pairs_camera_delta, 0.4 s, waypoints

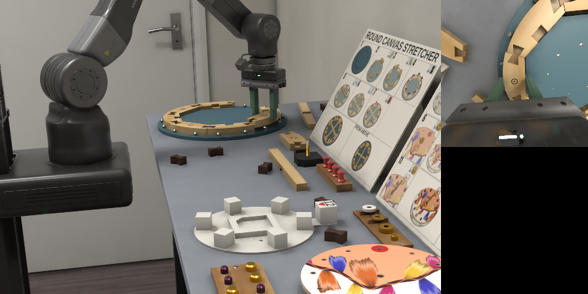R 115 -87 1931, 4 96 27, -81 -13 57, 45. Base. Camera 488, -5 -96 -27

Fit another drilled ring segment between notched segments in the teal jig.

position x=+0 y=+9 z=+4 grip=-10 | base forward=+0 left=+0 turn_left=+0.0
